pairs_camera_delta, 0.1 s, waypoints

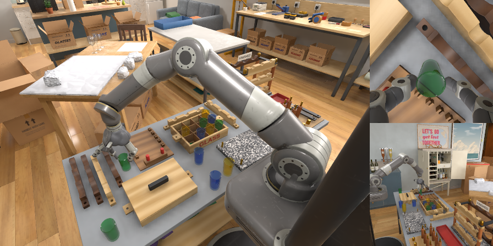R -290 157 950, 1 78 62, -97 -14 19, 43, tips 0 -35 176, 30 124 158, 0 31 178, -30 124 158. Base. Camera 784, -3 -79 -62

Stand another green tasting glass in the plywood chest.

position x=+1 y=-21 z=-16 grip=-16 thumb thumb_x=+0 thumb_y=+17 thumb_z=-4 index index_x=+0 index_y=-13 index_z=+10 middle middle_x=+0 middle_y=-24 middle_z=-7 ring ring_x=+0 ring_y=-13 ring_z=+10 | base forward=+0 left=+0 turn_left=+0.0
